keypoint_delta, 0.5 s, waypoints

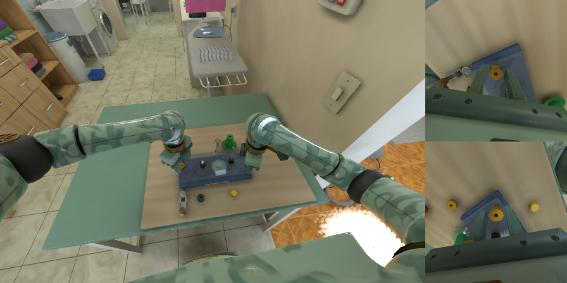R 136 518 300, 0 100 1, -24 1 -97, 33. L -118 517 304, -1 100 -1, 48 1 88, 33. Base. Head -10 51. Camera 602, 0 78 63, 100 0 0

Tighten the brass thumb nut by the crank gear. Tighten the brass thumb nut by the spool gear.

R500500500492500467508500531 L500501501484499471515500528 B500499500 E500500
